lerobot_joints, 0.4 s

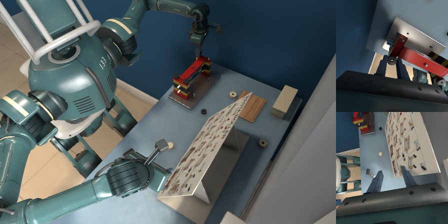R joints 102 45 -87 97 -56 75 -40, 458 -90 278, -7 57 -82, 100 5 -5, 50. L joints 97 120 -93 121 -91 95 12, 214 524 142, 0 0 -100, 19 -98 0, 25. Torso joints 328. Base. Camera 695 -306 950, -39 46 -80, 81 58 -7
{"right_j1.pos": 101.7, "right_j2.pos": 44.6, "right_j3.pos": -86.8, "right_j4.pos": 96.7, "right_j5.pos": -56.2, "right_j6.pos": 75.0, "right_j7.pos": -39.5, "right_grip.pos": 46, "left_j1.pos": 97.1, "left_j2.pos": 119.6, "left_j3.pos": -92.7, "left_j4.pos": 120.5, "left_j5.pos": -91.3, "left_j6.pos": 95.0, "left_j7.pos": 11.7, "left_grip.pos": 22, "t1.pos": 328.2, "forward.pos": 0.0, "left.pos": 0.0, "turn_left.pos": 0.0}

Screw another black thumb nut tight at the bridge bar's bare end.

{"right_j1.pos": 101.7, "right_j2.pos": 44.6, "right_j3.pos": -86.8, "right_j4.pos": 96.7, "right_j5.pos": -56.2, "right_j6.pos": 75.0, "right_j7.pos": -39.6, "right_grip.pos": 46, "left_j1.pos": 97.0, "left_j2.pos": 119.7, "left_j3.pos": -92.4, "left_j4.pos": 120.6, "left_j5.pos": -91.3, "left_j6.pos": 94.9, "left_j7.pos": -43.1, "left_grip.pos": 12, "t1.pos": 328.5, "forward.pos": -0.1, "left.pos": -0.2, "turn_left.pos": 0.0}
